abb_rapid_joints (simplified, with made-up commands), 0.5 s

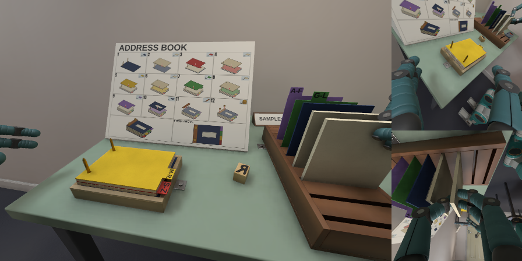R joints 27 51 7 126 85 -94 -129, 399 -223 141, 20 56 -80, -98 16 -13, 0, tips 0 -9 144, 12 8 145, -12 8 146. L joints 1 27 36 122 -87 86 -126, 362 315 107, 52 -73 -43, -71 -66 26, 126, tips 0 75 145, 12 -74 147, -12 -74 147. Torso joints 457. Base. Head 6 27. Camera 197 10 232, 89 10 -45, 11 -99 0
T_ROB_R: MoveAbsJ [27.3,51.4,6.7,125.7,84.9,-94.0,-129.2], v10, fine, tool0;
T_ROB_R: g_MoveTo 0.0;
T_ROB_R: Set_thumb [0.0,-9.5,144.3];
T_ROB_R: Set_index [11.5,7.6,145.3];
T_ROB_R: Set_middle [-11.5,7.6,145.7];
T_ROB_L: MoveAbsJ [0.8,27.5,36.2,121.7,-87.3,86.3,-125.9], v10, fine, tool0;
T_ROB_L: g_MoveTo 126.1;
T_ROB_L: Set_thumb [0.0,75.1,145.4];
T_ROB_L: Set_index [11.5,-74.1,146.5];
T_ROB_L: Set_middle [-11.5,-74.1,146.5];
Set_torso [457.1];
Set_base [0.0,0.0,0.0];
Set_head [6.4,26.7];

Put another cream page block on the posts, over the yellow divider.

T_ROB_R: MoveAbsJ [33.3,54.5,5.9,122.5,92.2,-97.4,-126.5], v80, fine, tool0;
T_ROB_R: Set_thumb [0.0,19.4,125.8];
T_ROB_R: Set_index [11.5,-14.3,133.5];
T_ROB_R: Set_middle [-11.5,-14.9,133.3];
Set_base [-0.2,0.0,0.0];
